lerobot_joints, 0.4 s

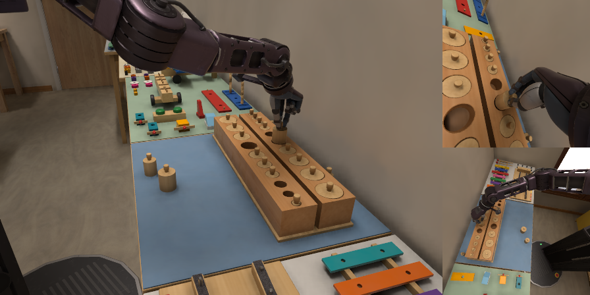R joints 22 55 -27 70 69 -42 -18, 511 -417 118, 1 -2 -100, 98 18 1, 5, tips 12 30 105, 20 47 105, 5 48 106, -8 35 48, -18 35 43. Torso joints 759. Base. Camera -116 -827 423, 64 62 -45, 70 -72 -1
{"j1.pos": 21.6, "j2.pos": 54.8, "j3.pos": -27.2, "j4.pos": 69.8, "j5.pos": 68.9, "j6.pos": -41.5, "j7.pos": -17.6, "grip.pos": 6, "thumb_x.pos": 12.2, "thumb_y.pos": 30.5, "thumb_z.pos": 104.9, "index_x.pos": 20.5, "index_y.pos": 47.4, "index_z.pos": 104.9, "middle_x.pos": 5.4, "middle_y.pos": 47.9, "middle_z.pos": 105.9, "ring_x.pos": -8.3, "ring_y.pos": 35.3, "ring_z.pos": 47.8, "little_x.pos": -18.4, "little_y.pos": 35.0, "little_z.pos": 43.4, "t1.pos": 758.7, "forward.pos": 0.0, "left.pos": 0.0, "turn_left.pos": 0.0}

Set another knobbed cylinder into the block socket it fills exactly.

{"j1.pos": 21.6, "j2.pos": 53.6, "j3.pos": -27.4, "j4.pos": 67.8, "j5.pos": 69.2, "j6.pos": -40.4, "j7.pos": -19.3, "grip.pos": 0, "thumb_x.pos": 12.1, "thumb_y.pos": 40.2, "thumb_z.pos": 101.9, "index_x.pos": 19.5, "index_y.pos": 43.7, "index_z.pos": 103.5, "middle_x.pos": 5.5, "middle_y.pos": 43.2, "middle_z.pos": 103.7, "ring_x.pos": -8.3, "ring_y.pos": 35.3, "ring_z.pos": 47.6, "little_x.pos": -18.2, "little_y.pos": 35.1, "little_z.pos": 43.4, "t1.pos": 758.7, "forward.pos": -0.1, "left.pos": -0.1, "turn_left.pos": 0.0}
